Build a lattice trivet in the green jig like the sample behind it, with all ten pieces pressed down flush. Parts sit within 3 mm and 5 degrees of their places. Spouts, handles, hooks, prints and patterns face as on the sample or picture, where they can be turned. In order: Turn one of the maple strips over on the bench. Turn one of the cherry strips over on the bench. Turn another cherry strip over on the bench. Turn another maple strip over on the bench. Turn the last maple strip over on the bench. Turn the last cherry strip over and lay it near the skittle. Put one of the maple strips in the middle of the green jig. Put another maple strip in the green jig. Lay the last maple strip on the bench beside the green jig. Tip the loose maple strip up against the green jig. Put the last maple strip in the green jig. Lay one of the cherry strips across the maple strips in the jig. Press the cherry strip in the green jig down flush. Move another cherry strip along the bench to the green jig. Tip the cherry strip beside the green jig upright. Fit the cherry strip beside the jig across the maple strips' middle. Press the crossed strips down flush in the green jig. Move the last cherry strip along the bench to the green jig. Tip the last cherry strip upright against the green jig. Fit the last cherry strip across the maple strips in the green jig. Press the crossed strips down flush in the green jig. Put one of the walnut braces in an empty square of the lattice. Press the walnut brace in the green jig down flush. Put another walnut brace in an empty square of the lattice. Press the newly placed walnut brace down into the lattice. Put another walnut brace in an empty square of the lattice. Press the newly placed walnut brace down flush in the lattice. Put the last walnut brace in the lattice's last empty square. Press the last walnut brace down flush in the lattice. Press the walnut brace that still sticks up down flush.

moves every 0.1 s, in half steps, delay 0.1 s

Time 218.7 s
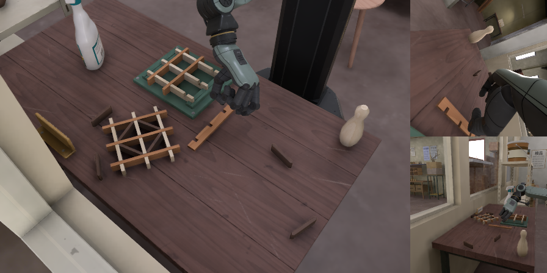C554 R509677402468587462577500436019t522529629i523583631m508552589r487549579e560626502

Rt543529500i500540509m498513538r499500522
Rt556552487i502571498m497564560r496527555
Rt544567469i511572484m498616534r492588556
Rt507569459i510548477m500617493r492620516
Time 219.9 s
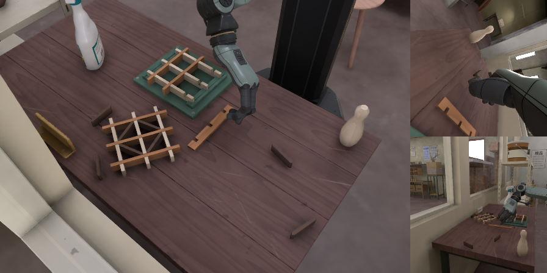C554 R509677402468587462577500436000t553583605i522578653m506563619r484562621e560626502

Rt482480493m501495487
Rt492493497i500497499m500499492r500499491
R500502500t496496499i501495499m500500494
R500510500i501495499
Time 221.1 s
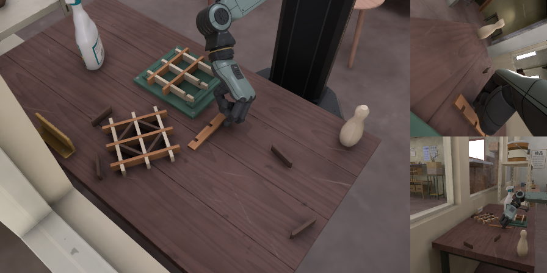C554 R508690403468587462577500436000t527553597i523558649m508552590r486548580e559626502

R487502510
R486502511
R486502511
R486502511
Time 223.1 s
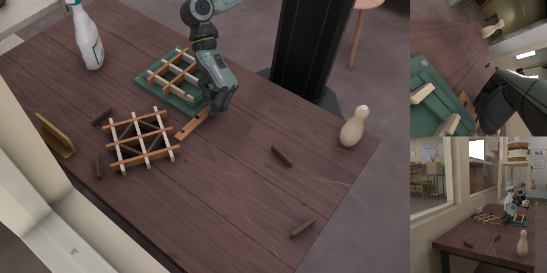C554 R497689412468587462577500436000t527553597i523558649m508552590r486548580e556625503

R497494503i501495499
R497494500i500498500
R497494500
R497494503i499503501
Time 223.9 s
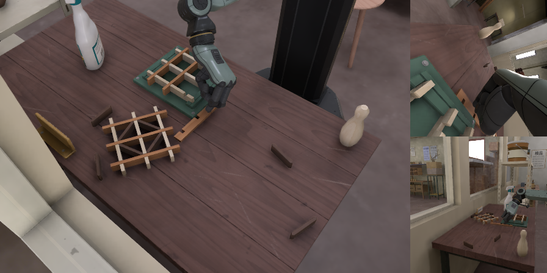C554 R495686413468587462577500436000t527553597i523557649m508552590r486548580e555625503

R499498501
R496496501
R494496503
R496496504
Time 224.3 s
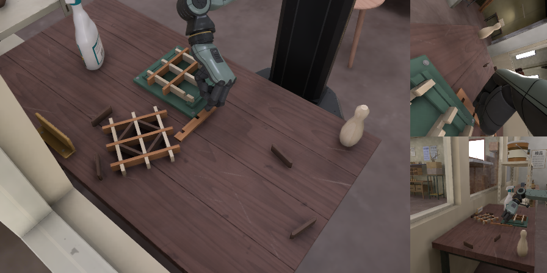C554 R495685414468587462577500436000t527553597i523557649m508552590r486548580e555625503

R497498503
R499498501
hold
hold
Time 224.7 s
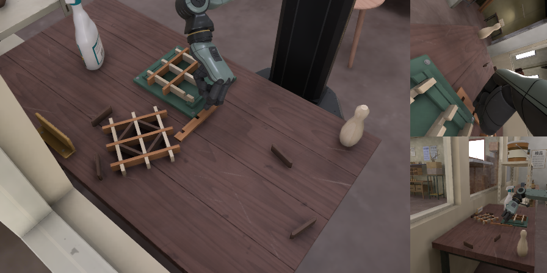C554 R494685414468587462577500436000t527553597i523557649m508552590r486548580e555625503

hold
R510504493
R520508483
R524514481
R518518484
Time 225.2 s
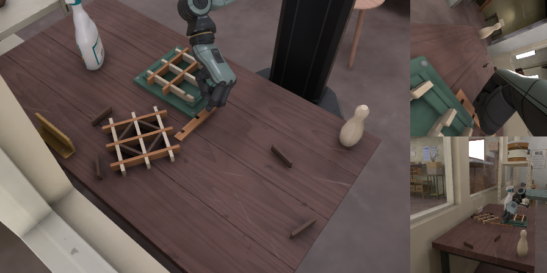C554 R496686413468587462577500436000t527553597i523557649m508552590r486548580e556625503

R511520491
R501516499
R497510503
R494504506
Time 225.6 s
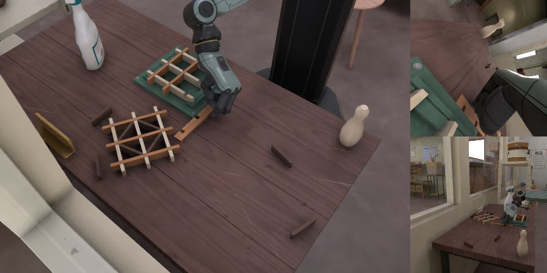C554 R499690410468587462577500436000t527553597i523557649m508552590r486548580e556625503

R493504507
R493504504
R493504504
R494504506
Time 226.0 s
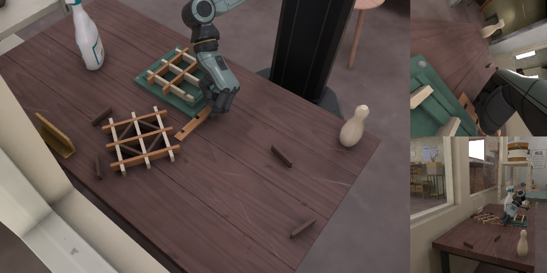C554 R498690411468587461577500436000t527553597i523559649m508552590r486548580e556625503

hold
Ri501497499
Ri501496499
hold
Ri501495498
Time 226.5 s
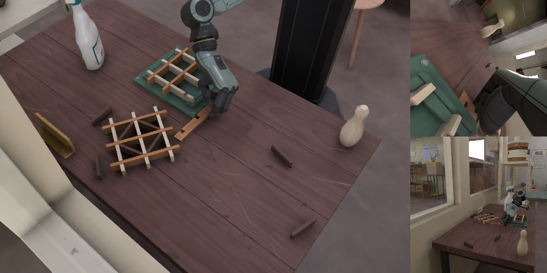C554 R497690412468586461577500436000t527553597i523560650m508552590r486548580e556625503

R500504500496500493500i501495498
R503502500490500487500
R499502501486500483500i500498499
R496504504484500482500
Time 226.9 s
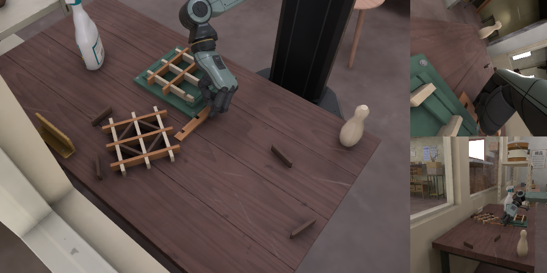C554 R498690411472586458577494436000t527552597i524556648m508552590r486548580e555625503

R496502504491500489500
R496500504
R493502504i499500500
R493502504500500500500i500499500
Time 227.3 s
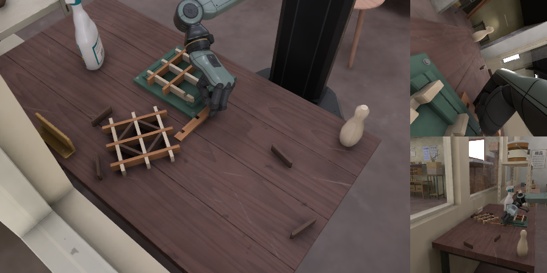C554 R498690412480585452576483437000t527552597i523557649m508552590r486548580e552624502

R494500506i499500500
R494498503i500498499
R497496500i500496499
R497494500
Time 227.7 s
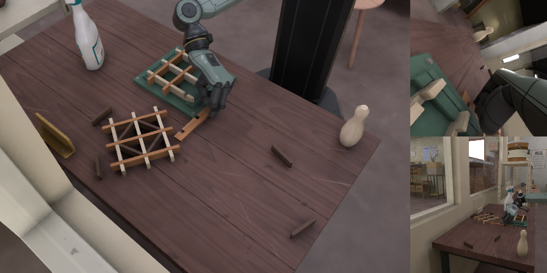C554 R497690412480585452576482437000t527553597i523561650m508552590r486548580e551624502

R499494501i500497499
R497492503i501495498
R496492501
R496492501i500496499
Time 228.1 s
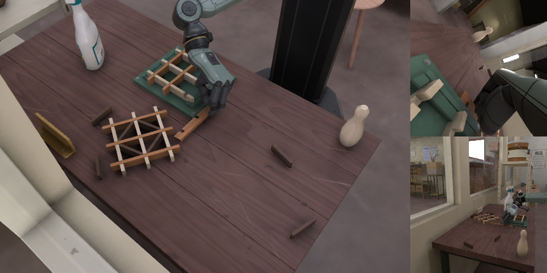C554 R497689413480585452576483437000t527553597i523561650m508552590r486548580e552624503

R494494503i500498500
R496494504i500497499
R494494503i501492497
R494496503i501492497
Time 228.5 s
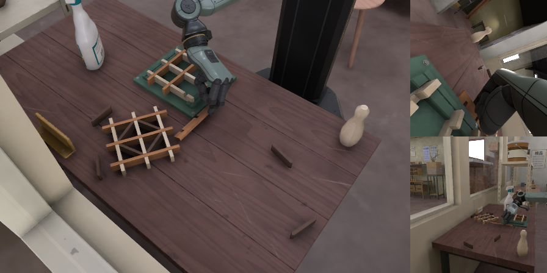C554 R496687413480585452576482437000t527553597i523561650m508552590r486548580e552624503

hold
R497502503i501493498
hold
Ri501495498
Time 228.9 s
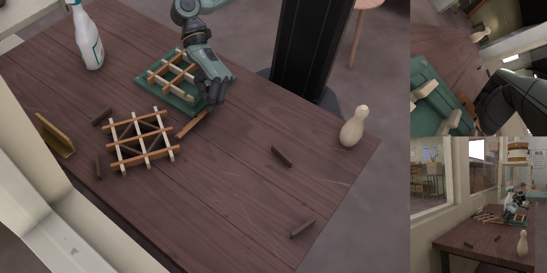C554 R496686413480585452576482437000t527553597i523557649m508552590r486548580e552624503

Ri501494498
R497502503
R496500504i501492497
R494500506
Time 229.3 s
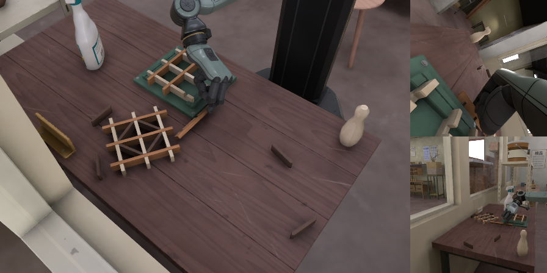C554 R496686413480585452576482437000t527553597i523559649m508552590r486548580e552624503

R493500504
R493500504
R494500506
R494502506i501494498
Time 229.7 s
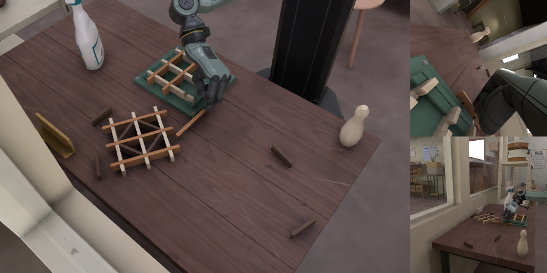C554 R495685414480585452576482437000t527553597i523556648m508552590r486548580e551624503

Ri500497499
R500504503
R500504503i500498499
Ri500499500
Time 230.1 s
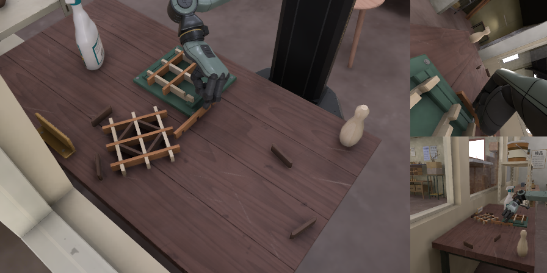C554 R494685415480585452576482437000t527552597i524554648m508552590r486548580e551624503

hold
hold
R501500501i500501500
R500498500i499500500
R499494501i500499500
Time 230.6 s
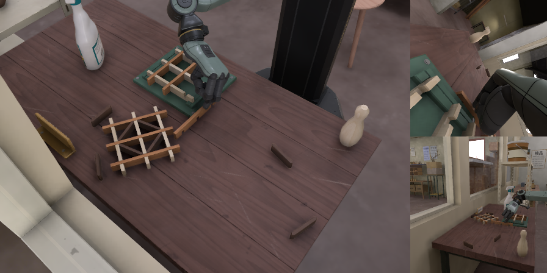C554 R494685415480585452576483437000t527553597i524555648m508552590r486548580e551624503

R500488500
R501480499506500506500i500502501
R503472497510500513500
R504466499511500514500
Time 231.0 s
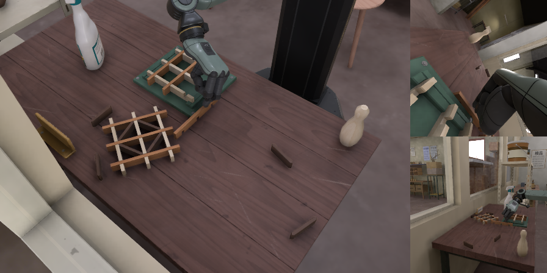C554 R494682415478586453576485437000t527553597i523556648m508552590r486548580e552625503

R504466499510500513500
R501476499509500511500
R501484499507500507500
hold
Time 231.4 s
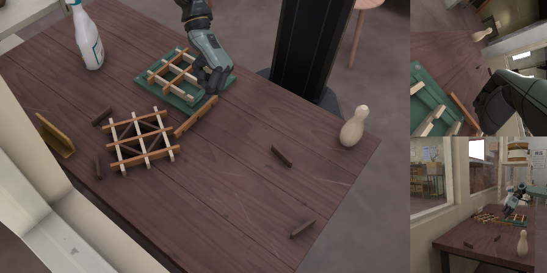C554 R494675415469586460577498436000t527553597i524557649m508552590r486548580e555625504

hold
hold
hold
Rt500501502i499504501
Rt499499519i499521505m499501513
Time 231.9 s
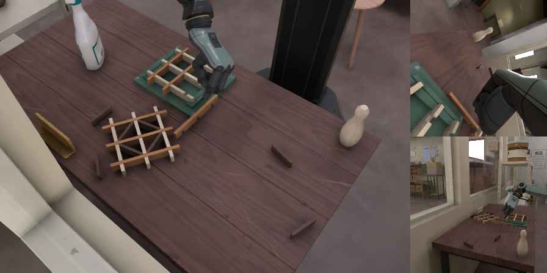C554 R494675415469587461577500436000t527553597i524557649m508552590r486548580e555625503

Rt496480544i500542505m498512537
Rt493446549i505556501m499546555
Rt494440532i506544498m501569545
Rt497455509i507525496m502551523
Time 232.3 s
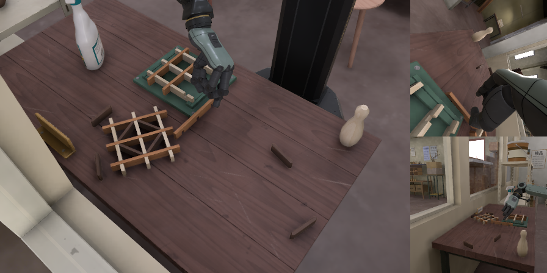C554 R494675415469587461577499436050t522521647i525604654m506577639r486548580e555625503

Rt499479497i504514496m502529502
Rt500492498m501513499
hold
hold
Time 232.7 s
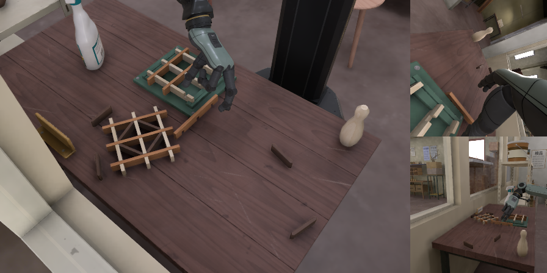C554 R494675415469587461577499436115t520488648i530624649m508623650r486548580e555625503

hold
R497500497t500505501i500495501m500498500
R494500494t500509501i500492501m500494500
R494500494t500511501i500489501m500491500
R494500494t499511500i500490500m500490500
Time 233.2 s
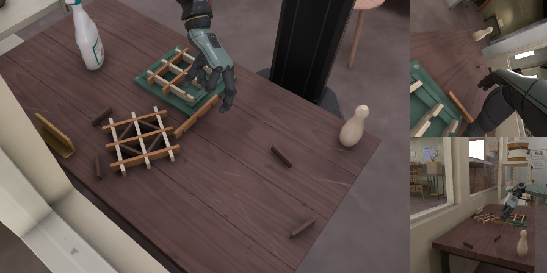C554 R493674414469587461577499436111t520492649i530620650m508623650r486548580e554625503

R494500492t499511500i500490500m500490500
R493500490t500511500i500490500m500489500
R489502489t500511500i500489500m500489500
R484502485t500511500i500489500m500489500
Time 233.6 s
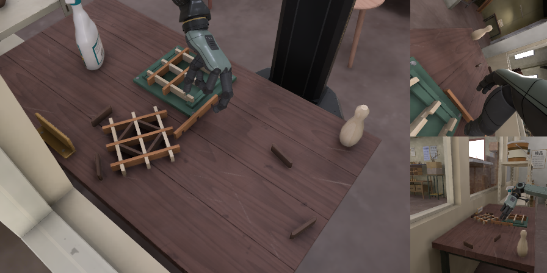C554 R492675412469587462577499436084t519506649i530607650m508610650r486548580e553624502

R483500483501498499500t500510500i500489500m500489500
R483500483500498497500t500509500i500489500m500489500
R483502483500500497500t500509500i500489500m500489500
R484504485501502496500t500509500i500489500m500489500
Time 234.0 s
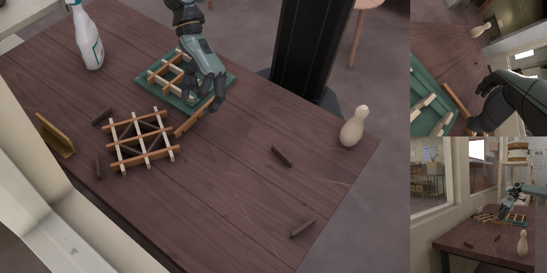C554 R488675409470587461578499437057t519518649i530593650m508596650r486548580e548623498

R484504485500500494500t500509500i500489500m500489500
R483506483500500494500t500510500i500495500m500489500
R483508483500500494500t500510500i500494500m500494500
R484506485500500494500t500504500m500495500
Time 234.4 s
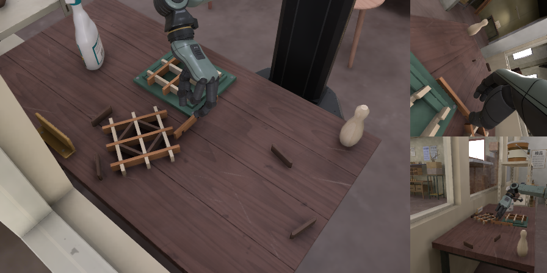C554 R485676405473589462577496436033t519529649i530580650m508583650r486548580e542620494

R490506490501500496500t500504500m500496500
R494506494t500503499i500498499m500497499r500500499
R499508499t500501500i500499500m500499500
R499506499500500500500t500501500
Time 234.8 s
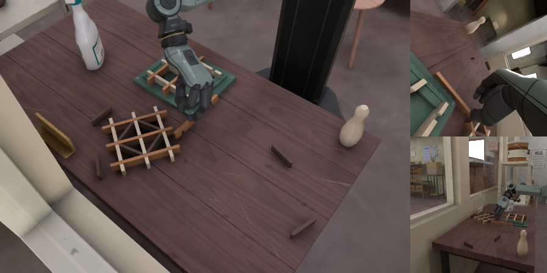C554 R482678403476590463577494437022t520535649i530576650m508577650r486548580e538618491

R500508500
R500506500m500499500r500500501
R500504500
hold
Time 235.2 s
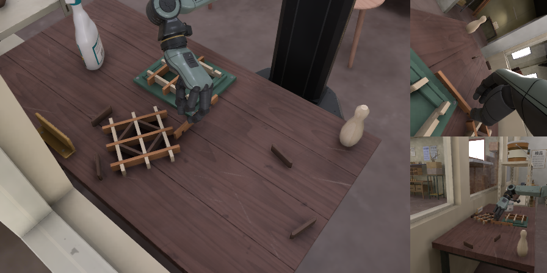C554 R482680403476590463577494437021t520536649i530576650m508577650r486548579e538617491

hold
R500508500
R500516500
R500528500
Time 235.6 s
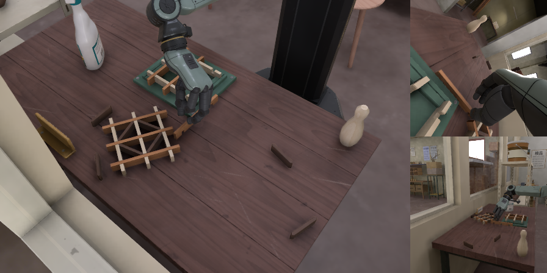C554 R482681403476590463577494436021t520536649i530576650m508576650r486548580e538617491

R500536500
R501532501
R501520501
R500508500
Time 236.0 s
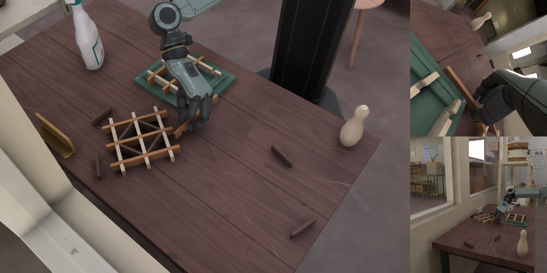C554 R482688403476590463577494437021t520536649i530576650m508576650r486548580e537617490

hold
R500500500
hold
Rt500502500i500498500m500499500
Rt500505500i500494500m500495500
R500502500t500505500
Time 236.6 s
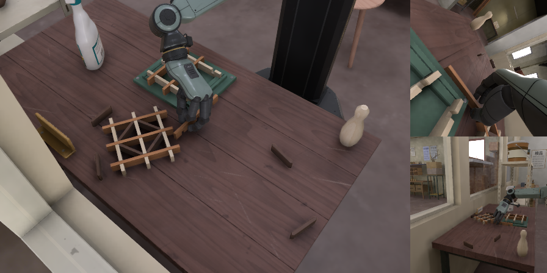C554 R482688403476590463577494437020t520537649i530576650m508576650r486548580e536617490

Rt500505500i500494500m500495500
Rt500505500i500494500m500495500
Rt500505500i500494500m500495500
Rt499500500i500493500m500495500
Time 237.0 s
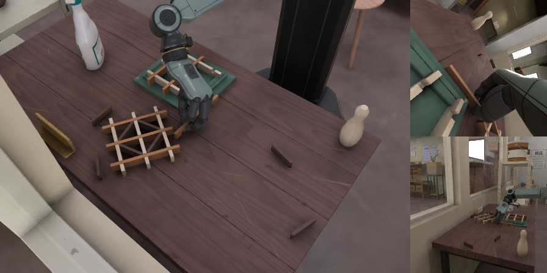C554 R482689403476590463577494437008t520542649i530569650m508570650r486548580e536616490

Rt500507497i500496498m500498498r500500499
R500500500t502520493i498491496m499493496r500500497
R500490500t504533486i497487493m499489493r500500496
R499474501t504533486i496484493m499487494
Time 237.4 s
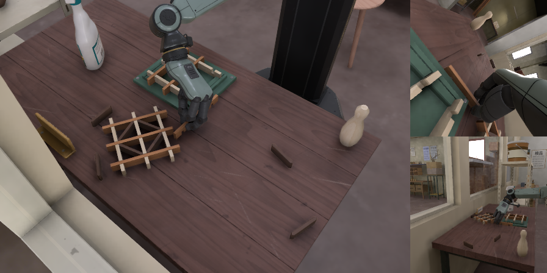C554 R482688403476590463577494436004t520543649i531566650m508568649r486548579e536616490

R500452503m499486493r500500496
R503434508
R505432532501500499500i497483492r500500497
R504440559503500497500r500501497
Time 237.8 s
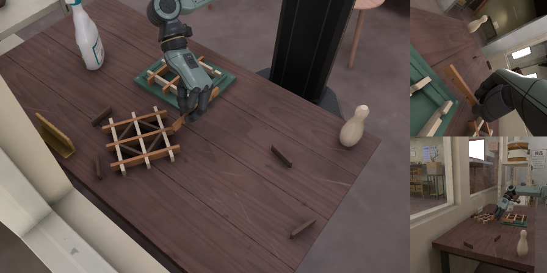C554 R482679404476590462577494437003t519545648i530567650m508567649r486548574e539618491

R505464583
R507488593503500497500i497483493r500501497
R508508586
R507520571r500501497
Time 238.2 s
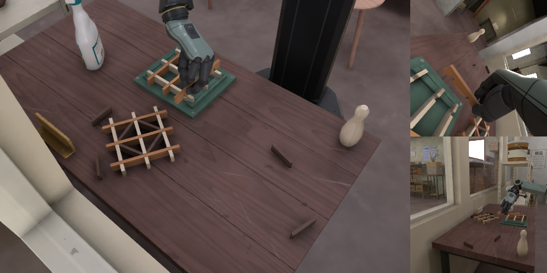C554 R484670420477590464577494436003t519545648i530566650m508567649r486549571e544622500

R503526540
R500526514
R499516501r500501499
hold
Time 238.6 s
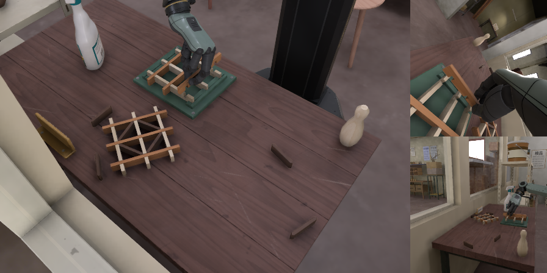C554 R485675430478591464577494436003t519545648i530566650m508567649r486550568e548624504

hold
hold
hold
hold
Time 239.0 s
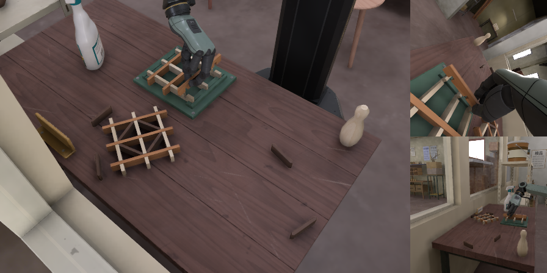C554 R485675430478591464577494436003t519545648i530566650m508567649r486551568e548624504

hold
R500514503497498500500
R499526504496496501500
R500522503496498501500
R500510500
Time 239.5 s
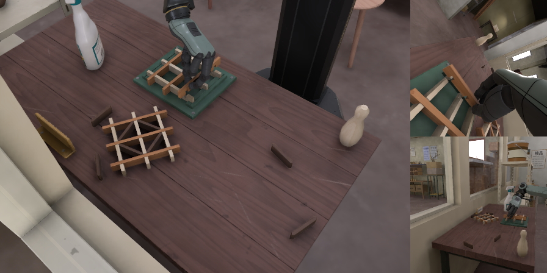C554 R484679430478590462578493438003t519545648i530566650m508567649r486551568e547624505

R500508500
R500508500
R500510500
R500510500
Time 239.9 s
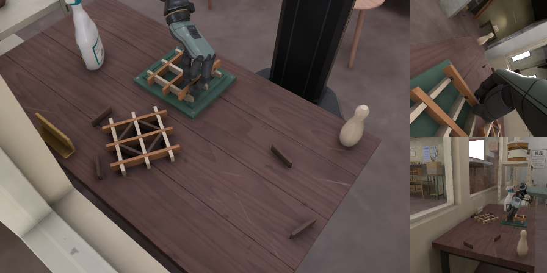C554 R484681430478590462578493438003t519545648i530566650m508567649r486551568e547624505

R500510500
R500510500
R500508500
R500508500
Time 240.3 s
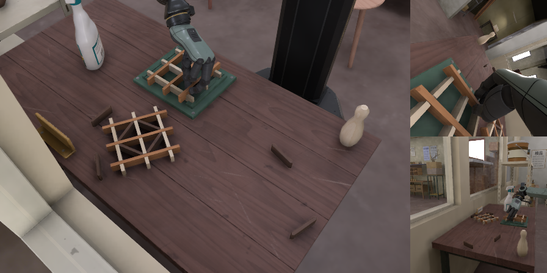C554 R484683430478590462578493438003t519545648i530566650m508567649r486551568e547624505

R500510500
R500510500
R501510501
hold
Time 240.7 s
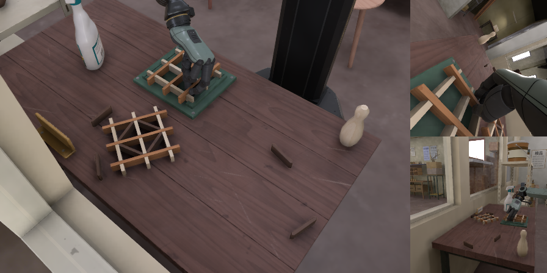C554 R484684430478589461578493438002t519545648i530566650m508567649r486551568e547623505

R500510500
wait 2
R500506500t502516495i499491497m500493497
R500502500t501500500i500499500m500499500
Rt500499500i500501500m500501500
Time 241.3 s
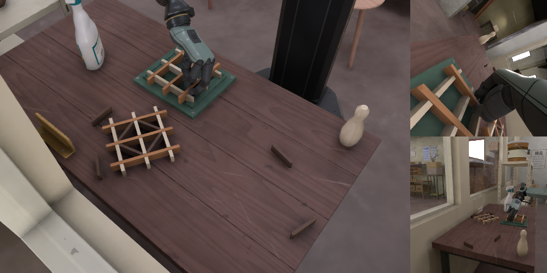C554 R484684430478590461578493438003t519545648i530566650m508568649r486551568e547623504

hold
Rt500500499i500502500m500501500
R500500500t500499500i500502500m500501500
R500488500t500498499i500504500m500503499
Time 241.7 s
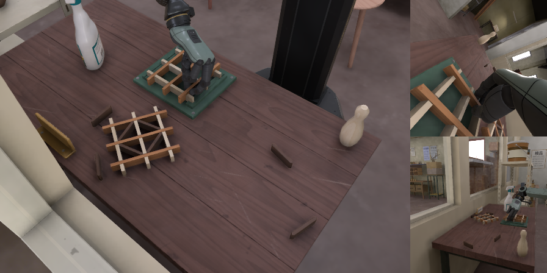C554 R484684430478590462578493438006t519543648i530567650m508569650r486551568e547623505

R501476501t500498500i499504500
R501468501i499503500m500501500
R500470500i500502500r500499503
R499482499i501501500r500498507
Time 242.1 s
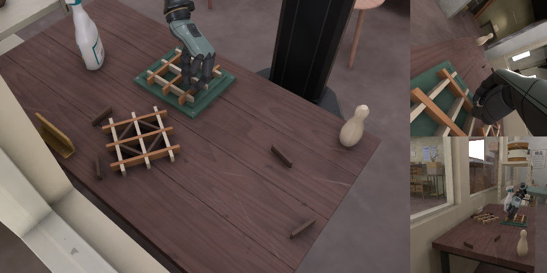C554 R484679430477590462578493438012t519540648i529571650m508572649r486551568e548624505

Rr500497508
Ri501500500r500498508
Rm500501500
R501500501501500499500t500501500i500499500m500500501r500500504
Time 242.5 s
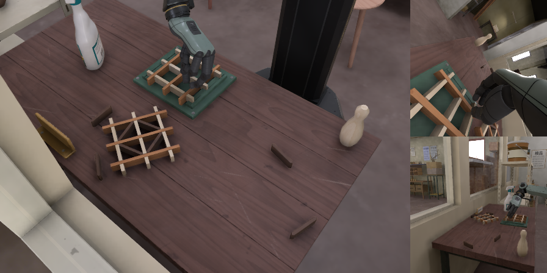C554 R484677430478590462578493438012t519540648i530572650m508571649r486548577e548624505

R503498503508500494500t500504500i500496500m500496500
R504498504517500488500m500496500
R507498504524500484500t500504500i500495500m500495500
R507500504528498480500t500503500i500495500m500496500
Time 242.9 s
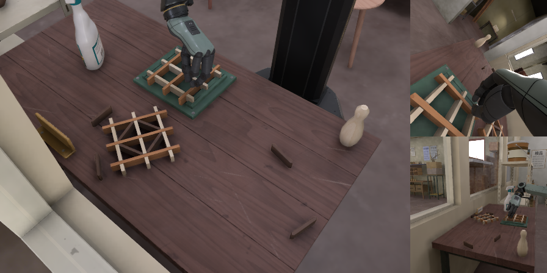C554 R485677431483594470577494437006t519544648i531568650m508568649r486548580e545623503

R504500504529498478500t500503500i500495500m500496500
R504500504528500480500t500503500i500495500m500495500
R504504504522500486500t500503500
R503510503515500490500t500504500
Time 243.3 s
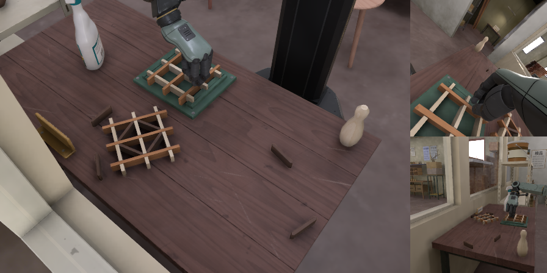C554 R487678433498600490577496437000t519547648i531563650m508563650r486548580e537619497

R503512500508500494500t500502499i500498499m500499499
R501512501t501512496i498493498m500494497r500501497
R501514501t503523490i497488495m499489494r500500496
R501516501t502517494i498492497m499492496
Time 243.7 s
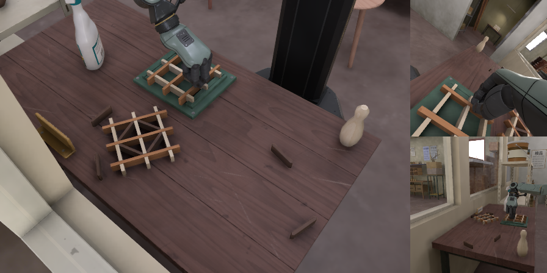C554 R488680434501600496577496436000t519550648i530561650m508561649r486549578e534617494

R501516501t501508497i499496498m500497498r500500497
R500522503t500499500i500501500m500501500r500500497
R500528503r500500497
R501534504r500501497
